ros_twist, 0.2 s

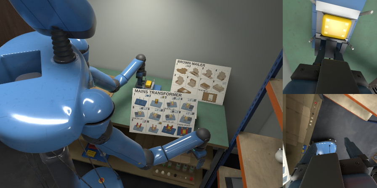R 590 -241 906, 0 0 -100, 0 -100 0, 94. L 552 502 937, 1 -1 -100, -58 -81 0, 32. Base. Camera 34 -693 1936, 31 69 -65, 92 -38 4

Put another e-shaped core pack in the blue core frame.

right_twist: {linear: {x: 0.000, y: 0.000, z: 0.000}, angular: {x: 0.00, y: 0.00, z: 0.00}}
right_gripper: {position: 0.094}
left_twist: {linear: {x: 0.032, y: -0.022, z: -0.004}, angular: {x: 0.00, y: 0.00, z: 0.00}}
left_gripper: {position: 0.000}
cmd_vel: {linear: {x: 0.000, y: 0.000}, angular: {z: 0.00}}
